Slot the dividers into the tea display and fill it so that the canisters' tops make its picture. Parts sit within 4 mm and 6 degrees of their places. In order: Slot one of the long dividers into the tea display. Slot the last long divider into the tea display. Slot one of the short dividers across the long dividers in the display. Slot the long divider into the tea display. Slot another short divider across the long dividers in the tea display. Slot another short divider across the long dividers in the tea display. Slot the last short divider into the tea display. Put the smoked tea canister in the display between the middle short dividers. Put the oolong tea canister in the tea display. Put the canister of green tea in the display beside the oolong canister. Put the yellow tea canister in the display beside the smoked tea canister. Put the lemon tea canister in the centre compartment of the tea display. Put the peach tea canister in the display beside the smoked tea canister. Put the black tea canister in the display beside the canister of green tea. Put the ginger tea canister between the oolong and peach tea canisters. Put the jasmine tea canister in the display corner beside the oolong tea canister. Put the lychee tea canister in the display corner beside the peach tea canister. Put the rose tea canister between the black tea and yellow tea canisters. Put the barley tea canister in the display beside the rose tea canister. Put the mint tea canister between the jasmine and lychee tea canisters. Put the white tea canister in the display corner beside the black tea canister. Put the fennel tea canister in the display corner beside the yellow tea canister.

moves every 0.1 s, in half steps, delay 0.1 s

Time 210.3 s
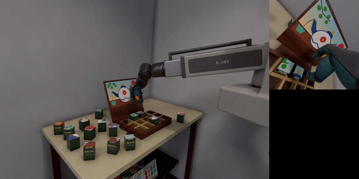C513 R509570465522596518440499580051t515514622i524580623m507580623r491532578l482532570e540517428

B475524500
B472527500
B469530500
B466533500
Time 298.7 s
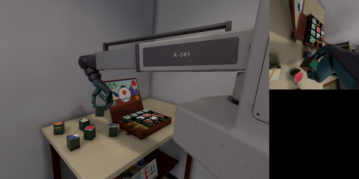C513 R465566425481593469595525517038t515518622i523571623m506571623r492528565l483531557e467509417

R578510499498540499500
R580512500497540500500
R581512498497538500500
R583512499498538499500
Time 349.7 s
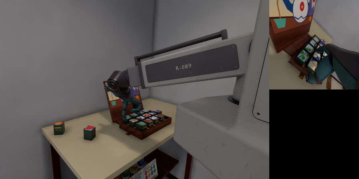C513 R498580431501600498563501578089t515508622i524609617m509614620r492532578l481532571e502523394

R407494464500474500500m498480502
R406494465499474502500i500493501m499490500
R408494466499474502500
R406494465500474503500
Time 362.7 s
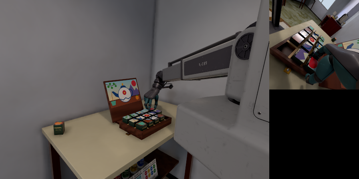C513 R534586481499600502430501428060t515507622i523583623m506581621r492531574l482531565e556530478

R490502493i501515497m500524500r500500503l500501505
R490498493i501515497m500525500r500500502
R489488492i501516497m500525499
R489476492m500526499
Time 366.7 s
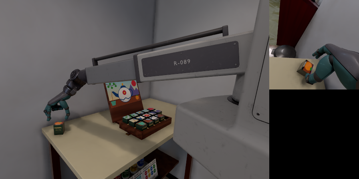C513 R409581423500600500402500478065t515508622i524587623m506588623r491532578l482532570e456526418

hold
R500508503i500501500m500498500
R500518503t500502500i500498500m500495500
R500526503t500503500
R502526501t500504500i500497500m500495500
R502524501i500497500m500495500
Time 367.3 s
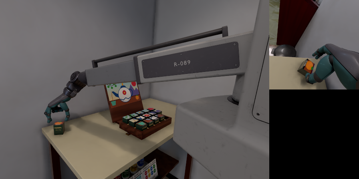C513 R409584423500600500402500478061t515509622i524586623m506584623r491532578l482532570e455529419

R500520500t500503500i500497500m500495500
R500514500i500497500m500494500
R502510501t500503500i500497500m500494500
Rt500503500i500497500m500494500
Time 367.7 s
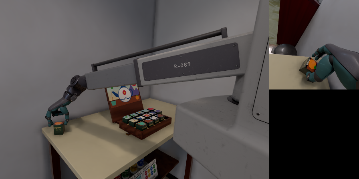C513 R409589423500600500402500478053t515513622i524583623m506578623r491532578l482532570e455533419

Rt500503500i500497500m500494500
Rt500503500i500497500m500494500
Rt500503500i500497500m500494500
Rt500499500i500496500m500497500
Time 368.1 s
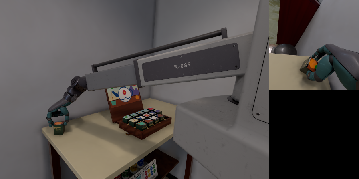C513 R409590423500600500402500478044t515516622i524579623m506571623r491532578l482532570e455534419

Ri500495500m500500499
Ri500494500
Ri500493500
Ri500493500
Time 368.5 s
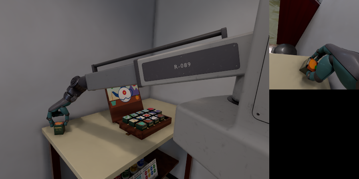C513 R409590423500600500402500478043t515514622i524574623m506570623r491532578l482532570e455534419

Ri500493500
Ri500494500
Rt500508499i499497499m500498500r500500499
Rt501514498i499496499m500496499r500499496l501500498
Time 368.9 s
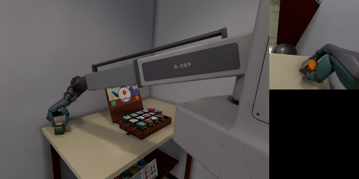C513 R409590423500600500402500478040t515513622i524567623m506570623r491532578l482532570e455534419

Rt502518497i499495499m500495499l502499496
Rt502515497i499493498r500499496
Rt502515497i499490498m500493498r500499496l502500496
Rr500499496l501499496
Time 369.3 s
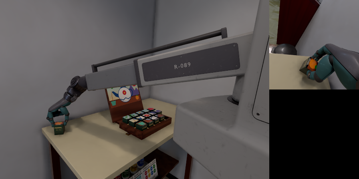C513 R409590423500600500402500478037t515517622i524569623m506569623r492531575l483531566e455534419

Rr500499496l501499496
Rt501515497r500499496l501499496
Rr500499496l501500496
R500490503t501514497r500499496
R503480502t501513498i498491499m500494499r500499496l500500498
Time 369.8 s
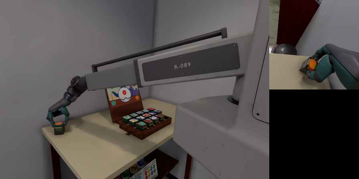C513 R409590423500600500402500478037t515517622i524568623m506569623r492529570l484530560e455534419

R516468505500498500500r500500496l500500498
R534460511500496500500m500495499r500500496
R566462519498492499500t501513498i499492498l500501499
R591470528497488498500r500500497
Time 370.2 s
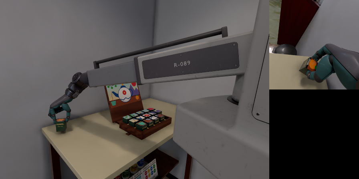C513 R412584424500600500403500477037t515516622i524567623m506568623r492529566l483530557e458529419

R605474530497488498500
R606478532500488497500
R607480530500486497500
R606480532498486496500
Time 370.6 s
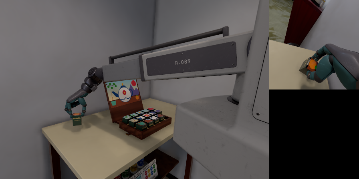C513 R432578429501600499405501469037t515516622i524568623m506568623r492529564l483531556e475524425

R608480533498488496500
R606482532498488496500
R607482530498486496500
R606482532498486496500
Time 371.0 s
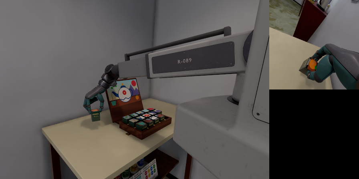C513 R454575435503600499408502461037t515516622i524568623m506568623r492529564l483531556e493520432

R606482532498488496500
R608484533498488496500
R608484533498486496500
R608484533501486496500
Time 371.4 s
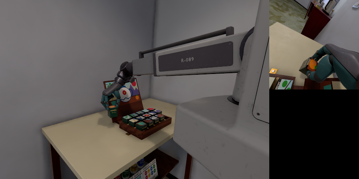C513 R476571441505600498412504452037t515516622i524568623m506568623r492529564l483531556e510517438

R606484532501488496500
R607486530499488494500
R609486531498488496500
R608486533498486496500
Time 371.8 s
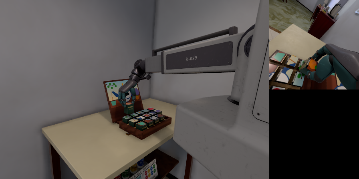C513 R498568447507600499417506445037t515516622i524568623m506568623r492529564l483531556e527513444

R608486533499486494500
R608488533501486496500
R609492531501488496500
R608494533498488496500
